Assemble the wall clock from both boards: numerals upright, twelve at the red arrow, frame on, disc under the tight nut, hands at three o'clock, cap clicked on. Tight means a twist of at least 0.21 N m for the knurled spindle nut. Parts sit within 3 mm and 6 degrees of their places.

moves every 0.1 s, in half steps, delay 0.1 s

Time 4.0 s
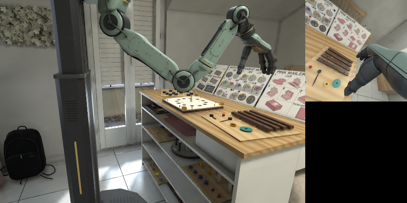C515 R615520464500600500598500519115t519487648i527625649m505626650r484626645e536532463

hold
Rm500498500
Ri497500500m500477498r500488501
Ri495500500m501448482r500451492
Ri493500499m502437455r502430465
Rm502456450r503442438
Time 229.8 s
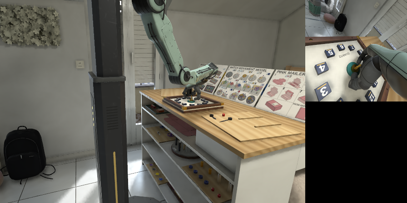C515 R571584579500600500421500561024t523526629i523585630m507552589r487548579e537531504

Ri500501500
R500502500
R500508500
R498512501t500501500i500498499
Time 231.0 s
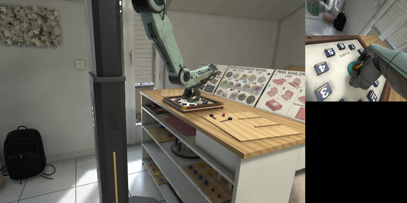C515 R571586579500600500426500567014t522532629i524577630m508552590r487548580e535533503

R501500497500552500500t501508497i501492497m500500497r500500497
R501502497500556500500t502514494i502487493m500500496r500500496
R502502499500556500500t502515494i503485493m500500496
R500500500502556499500t502516494i503484493m500500496r500500497
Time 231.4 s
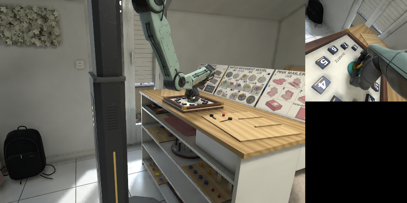C515 R571586579499600499459500591012t523534628i524577630m508553586r487548576e527539494

R499500498501556497500m500500496r500500497
R499500498499554498500m500500496r500500497
R500500500500554500500m500500496r500501497
R500500500502552499500m500500496r500501497
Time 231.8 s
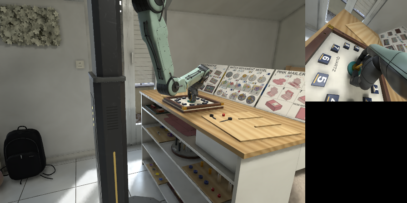C515 R571586578499600499500501600011t522534628i524577631m508553581r487549572e518544487

R500500500502532499500
Rm500501497r500501497
R499500503499502498500
hold
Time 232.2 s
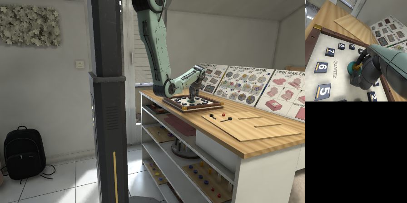C515 R571586578500600500514500599012t522534628i524577631m508554577r487550569e515545485

Rr500502498
R501502502500504500500
R500502500500522500500
R500502500500544500500
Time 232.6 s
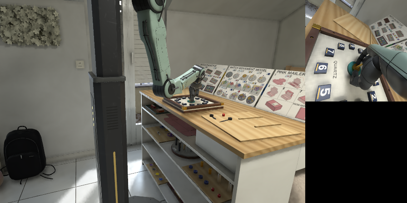C515 R571586578500600500521500598012t522534628i524577631m508554576r487552567e513545484

R498502501500554500500
R498502501500556500500
R500502500500556500500
R500502500499556498500
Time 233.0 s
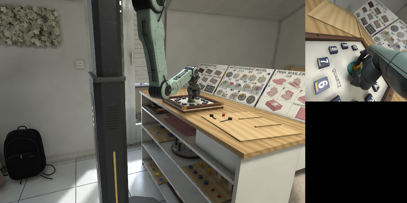C515 R571586578499600500559500581012t521534628i524577631m508554576r487552567e508546482

R498502501497556499500
R498502501497552499500
R501500502499534498500
R501500502t506515493
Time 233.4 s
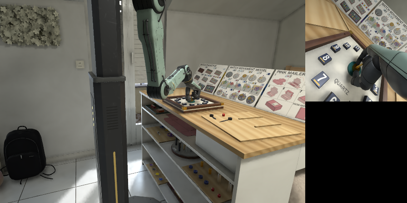C515 R571586577500600500583500556011t519535628i524576630m508554576r487552567e506546483

hold
hold
R501502502500528500500
R499500503500552500500
